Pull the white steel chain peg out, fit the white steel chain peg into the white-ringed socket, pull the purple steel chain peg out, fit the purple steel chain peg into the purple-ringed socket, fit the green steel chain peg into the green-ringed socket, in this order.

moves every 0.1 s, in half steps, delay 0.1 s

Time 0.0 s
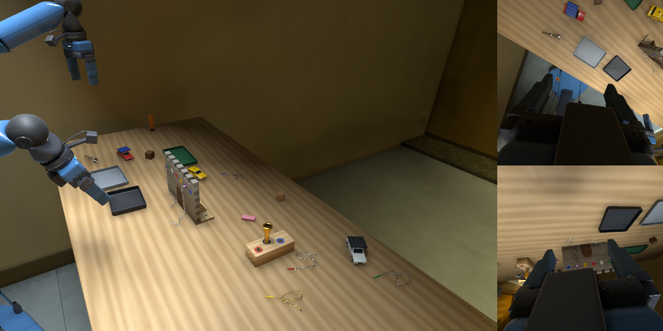C529 R403617428531588537431494572094e307574390 L362570525500600500583500444094e294535488

hold
B500498500
B500494502
B500489504
B500483505
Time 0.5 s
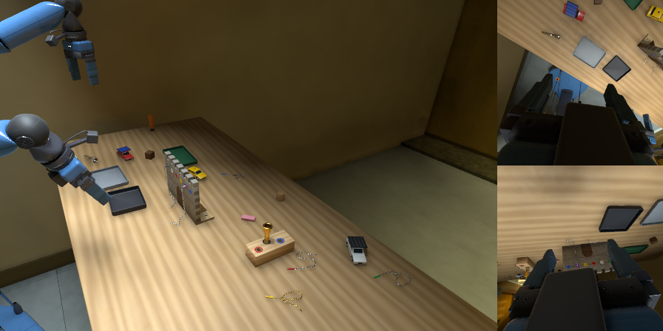C529 R404617428531588537431494572094e308574390 L362570525500600500583500445094e295535488

B499477506
B499471508
B499467509
B500463510
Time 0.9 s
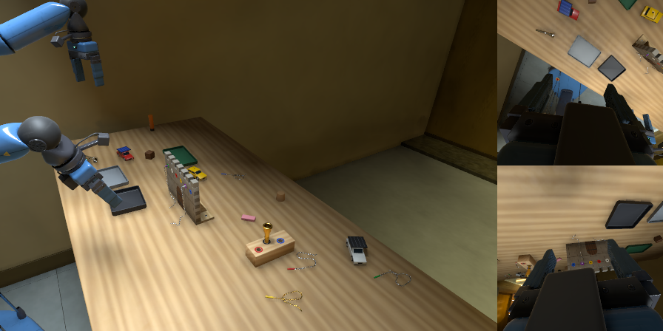C529 R412617424530588537429494570094e316574385 L369570520500600500584500446094e301535483

B500458512
B500454513
B499452513
B499450514
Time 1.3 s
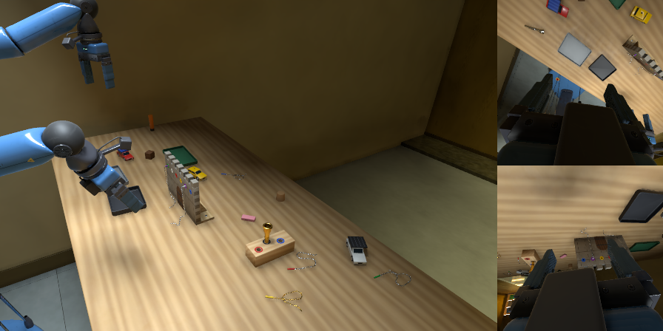C529 R427617419529588538427494568094e332574377 L380570514500600500586500449094e314535474

B499447515
B500445516
B500444516
B500444515
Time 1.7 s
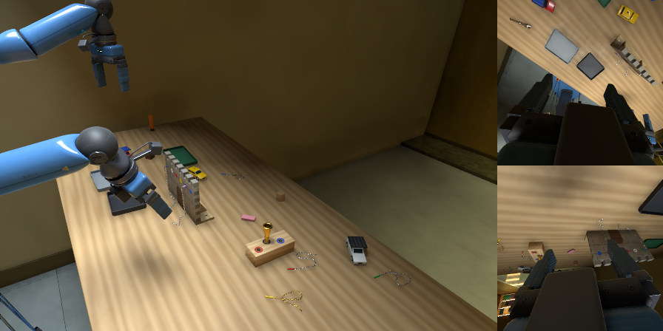C529 R446617413527588540424494564094e352574367 L394570505500600500589500453094e330535463

B499444515
R500500500 L500500500 B499446515
B499447515
B500450514
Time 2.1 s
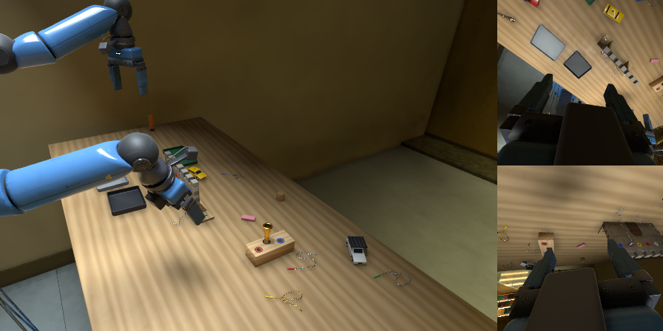C529 R466618408525588541421494561094e374574358 L410570498500600500591500458094e347535453

B500453514
B499455513
B499459512
B500463510
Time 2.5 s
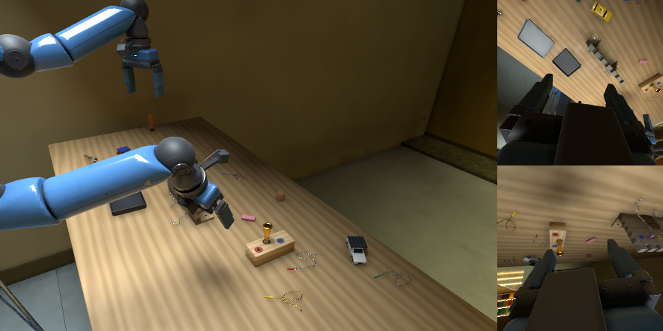C529 R483618405523588542418494557094e394574351 L423570492500600500592500461094e363535444

B500468509
B499473507
B499479506
B500484505
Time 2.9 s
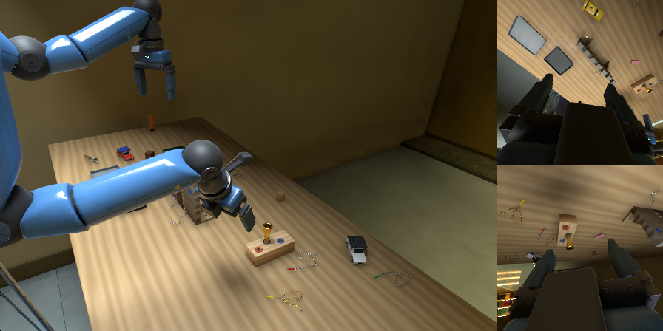C529 R494618403522588543417494555094e407574346 L433570489500600500593500464094e373535439

B500489503
hold
hold
hold
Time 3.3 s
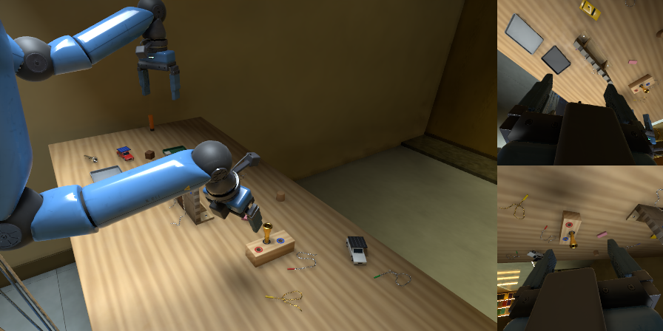C529 R497618403521588543416494555094e412574345 L435570488500600500593500464094e377535437

hold
hold
hold
R493502511497488492460 L495504508502498498500
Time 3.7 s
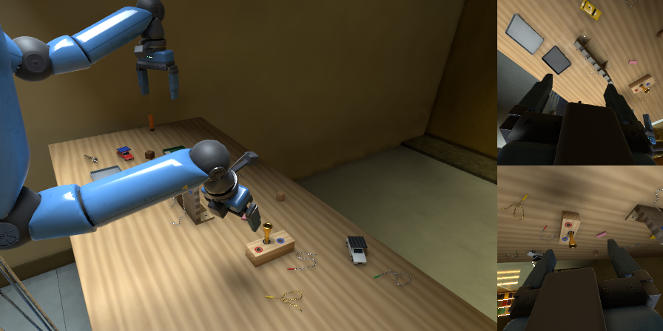C529 R496617403522588543416494555094e412574345 L434570488500600500593500464094e377535437

R482502526493476485460 L484506519506494496500
R471502539488462477460 L474508528507492493500
R462504547485452469500 L469510533507492491500
R454506550483448465460 L463510537509492489500
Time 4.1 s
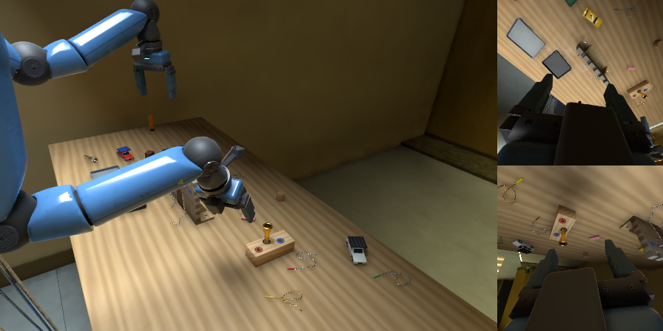C529 R492618409524588542407509535078e411574343 L431571493504600504595498469094e374538438

R450508548483446465460 L459510538511490489500
R449510544481446467473 L457510538511488489500
R447514538479446468500 L455508540513488489500
R443514533479446468500 L449506540513488489500
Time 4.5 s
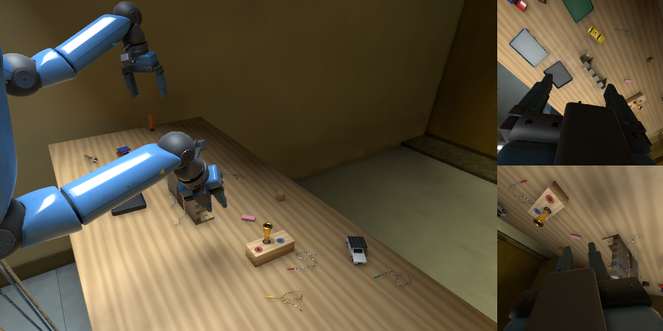C529 R481620420531586540407536492030e410573337 L421574501512599513597492476094e366544438

R438514527479446468500 L443506539515488489500
R436514521477448468500 L439504535515488489500
R435516515475448468500 L437500533515486489500
R437516515475448468500 L434498532517486489500
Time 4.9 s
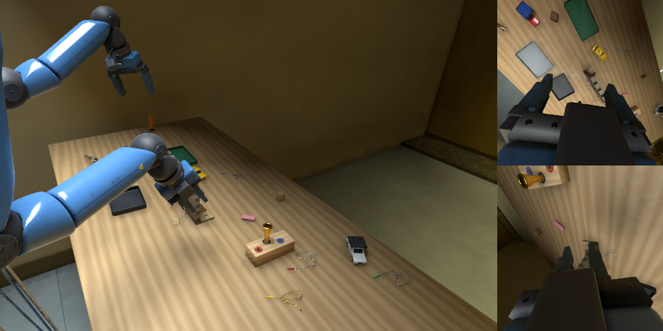C529 R468624425536585539431552450030e412572331 L409575510518595525598485484094e357552436

R439516515475446468500 L434496528517486489500
R441516517473446468500 L434494524517486491500
R442518521471448468500 L434492522517486491500
R446516527471450470500 L435490517515488493500
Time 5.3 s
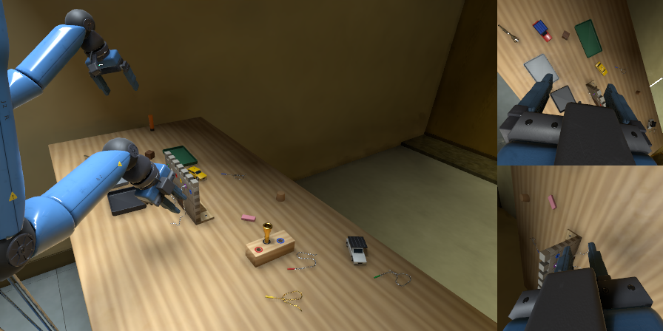C529 R454627429542582538472551419030e418572327 L394574515523589539597479492094e347559432

R450514530471450470500 L439488513515488493500
R455514534469450470500 L441488509515488493500
R459514538467450471500 L444488507513490493500
R465514541467450471500 L450486504512490495500
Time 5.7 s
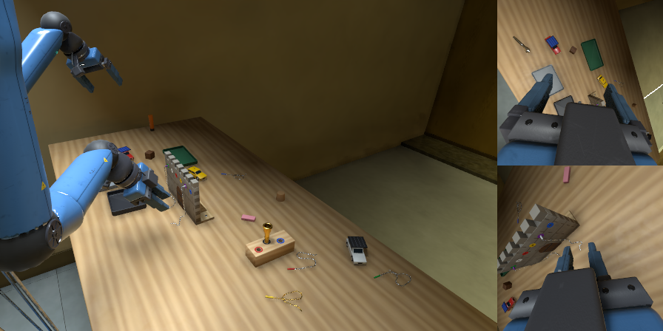C529 R444631436548580536516532407030e423573334 L381571518524583551596474498094e339564427

R470512545467452471500 L454486502512490497500
R480510550472460474500 L462488501510492497500
R490508553478468482500 L470490500508494497500
R506506544487482491500 L484494499
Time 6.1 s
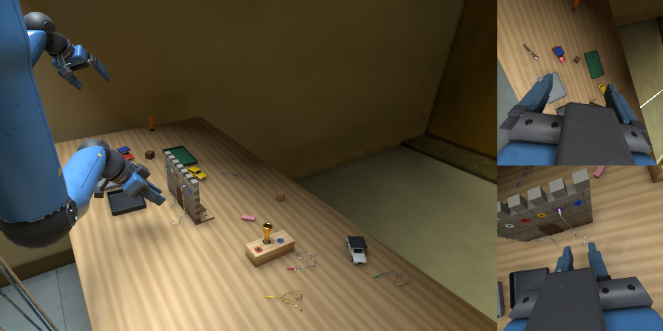C529 R438633446553578535551504414030e422575347 L371568519523577559596471502094e334567422

R517502531
R513500515
hold
L500500498
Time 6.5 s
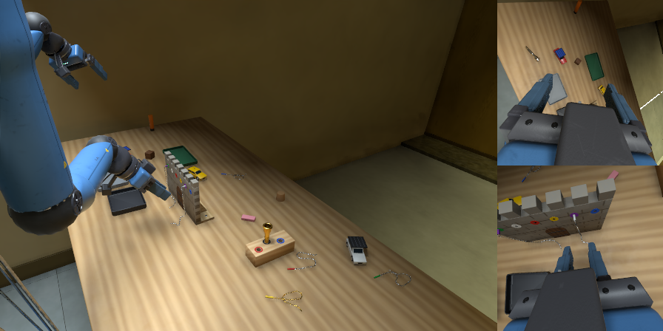C529 R440634452553578534555500416030e421575354 L370568519522577560595470502094e333567421

hold
hold
hold
R517502513500500500486
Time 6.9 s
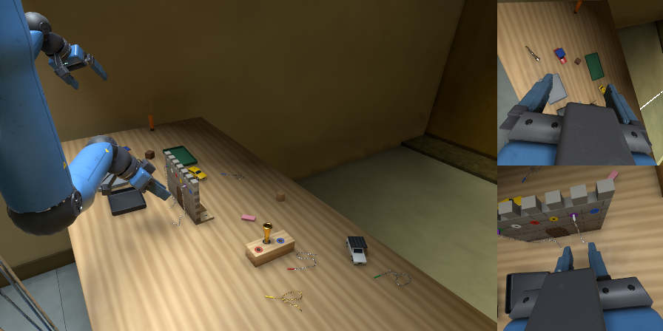C529 R440634452553578535555500416030e421575354 L370568518522577560595470502094e333567421

R534504525
R541502529500502500500
R538502527
R530500522
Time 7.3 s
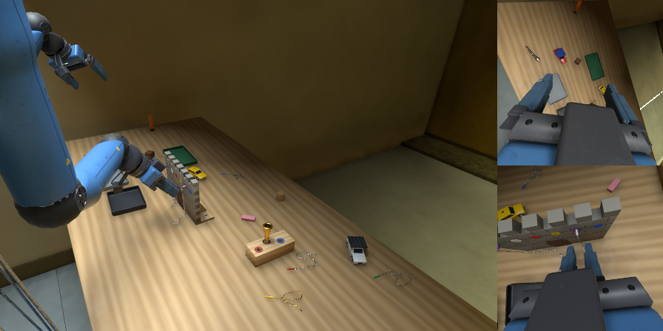C529 R447635457553578534554500416016e421574358 L370568518522577560595470502094e333567421

R519500512
R508498505
hold
hold
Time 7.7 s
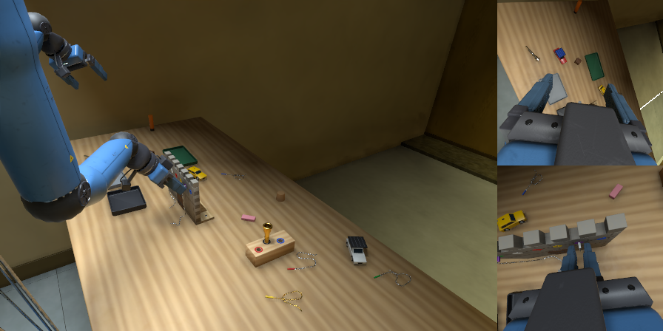C529 R451635460553578534554500416016e421574361 L370568518522577560595470502094e333567421

R500498498500500500484
hold
R500500500
hold
hold
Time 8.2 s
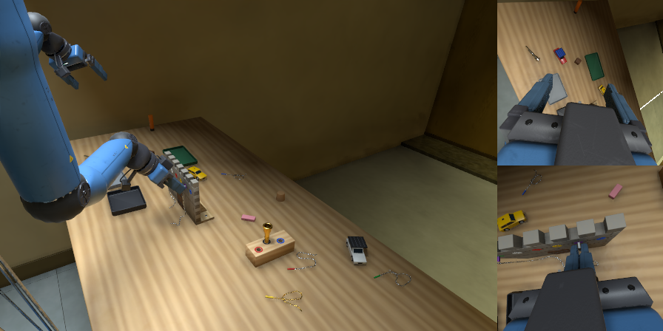C529 R451635459553578534554500416003e421574361 L370568518522577560595470502094e333567421

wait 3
R494500497
R485500491
R479500488
R471500486
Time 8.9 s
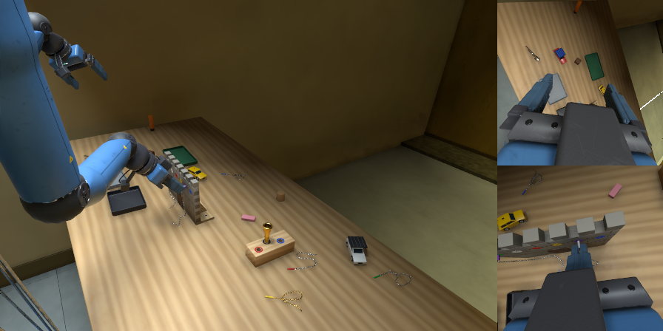C529 R450635459553578534554500416003e421574360 L370568518522577560596470502094e333567421

R457498495
R445500511
R441500541
R445500569
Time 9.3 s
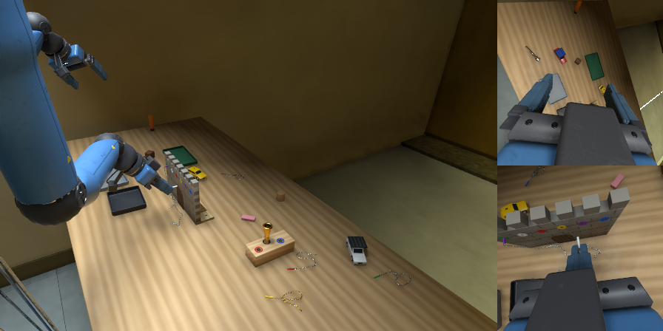C529 R441635458553578534554500416003e420574360 L370568518522577560595470502094e333567421

R450500578
R458498578
R483498564
R508498546
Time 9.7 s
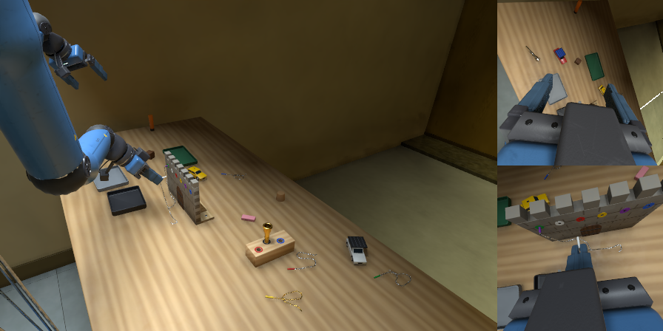C529 R430635474553578534554500416003e415570378 L370568519522577560596470502094e333567421

R516498527
R515498513
R508498505
hold
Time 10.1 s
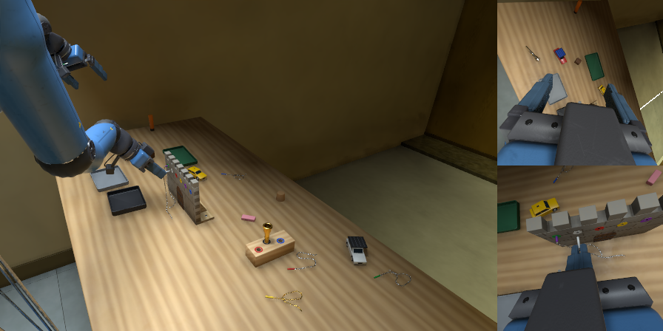C529 R432635481553578534554500416003e415567386 L370568518522577560596470502094e333567421

R500500500
hold
hold
hold
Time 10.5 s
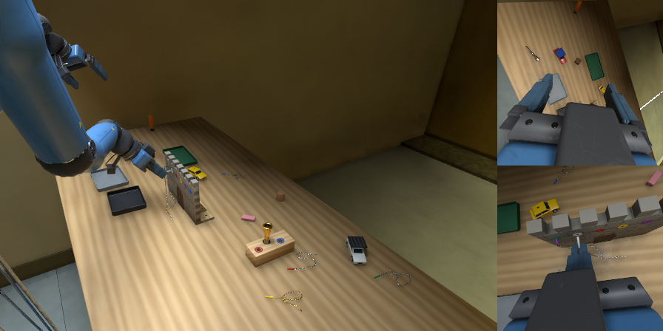C529 R432635481553578534554500416003e415567386 L370568518522577560595470502094e333567421

hold
hold
R502500500
R504500502
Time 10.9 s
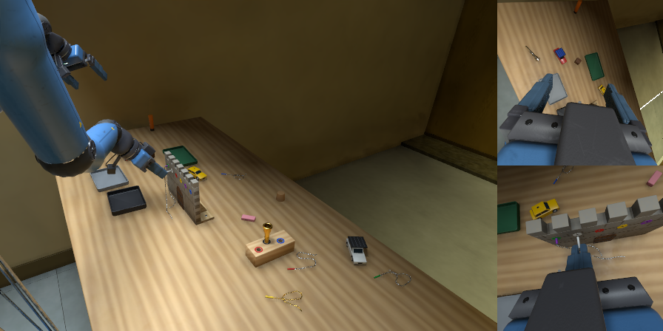C529 R432635481553578534554500416003e415567386 L370568518522577560596470502094e333567421

R506500503
R504498504
R504498504
R506498501
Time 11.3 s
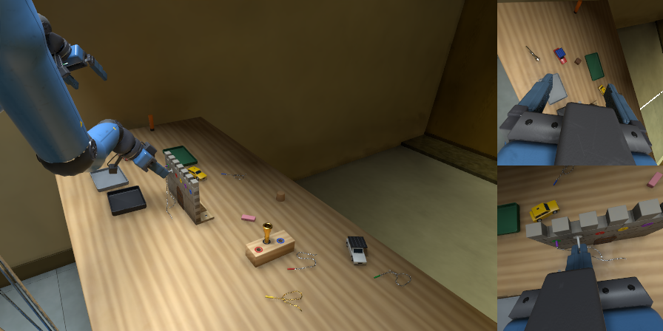C529 R433635482553578534554500416003e415567386 L370568518522577560595470502094e333567421

R504498502
hold
hold
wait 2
R504498502
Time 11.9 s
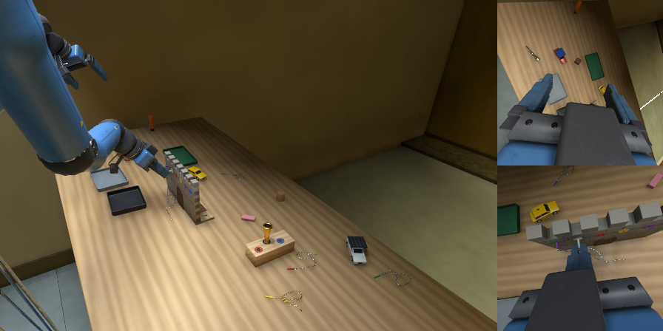C529 R434635482553578534554500416003e415566387 L370568518522577560595470502094e333567421

R508500503
R510500505
R513500507
hold
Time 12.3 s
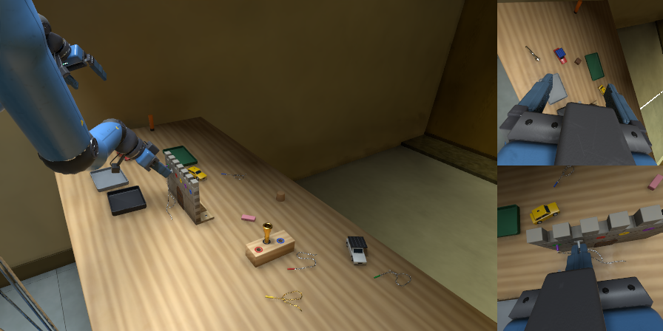C529 R435635483553578534554500416003e416566387 L370568518522577560595470502094e333567421

hold
R504500502
R502498500
hold
hold
